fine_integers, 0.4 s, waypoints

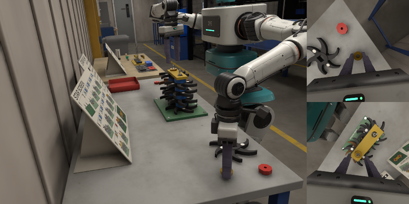R 340 -16 1041, 0 0 -100, 87 50 0, 54. L 362 612 822, 0 0 -100, 50 87 0, 34. Base. Camera 657 1160 1272, -16 -92 -35, -98 20 -8
33973,-1631,104093,-15756,-27161,-8,5441,36237,61154,82235,-8106,-30331,29,3376,0,0,0

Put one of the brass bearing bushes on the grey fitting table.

34037,-1611,99871,-15757,-27160,3,5425,36223,61141,82157,-8102,-30318,47,0,-8,4,3
